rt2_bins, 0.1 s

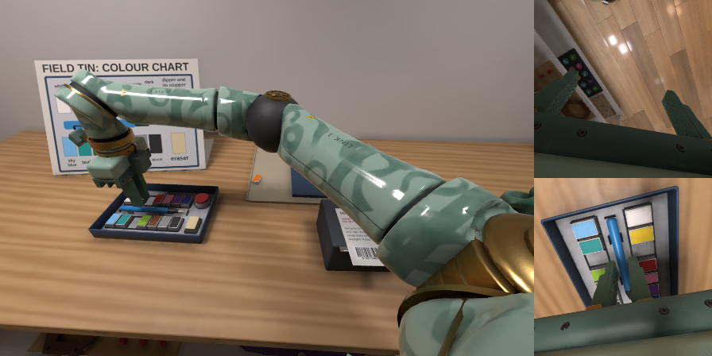R 664 -124 45, 1 0 -100, 65 -76 0, 16. L 338 308 105, -2 0 -100, 0 100 0, 110. Base. Head -46 37. Camera 221 -62 368, 55 -57 -61, -72 -69 0

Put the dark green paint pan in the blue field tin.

0 125 114 131 128 128 135 170 128 128 128 128 128 128 0 128 128 128 128 128
